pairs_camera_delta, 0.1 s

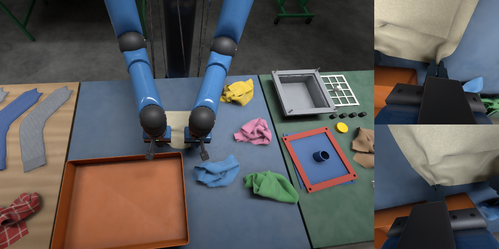R -111 77 686, -5 43 90, 100 0 6, 2. L 32 80 695, -5 43 90, 100 1 6, 8. Base. Camera 704, 6 -39 -92

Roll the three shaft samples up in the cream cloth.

R: position x=+1 y=-19 z=-8 rotation rx=-4.1 ry=+0.0 rz=+0.1 grip=-2 | L: position x=+1 y=-19 z=-8 rotation rx=-3.8 ry=+0.1 rz=-0.3 grip=-4 | base forward=+0 left=+0 turn_left=+0.0
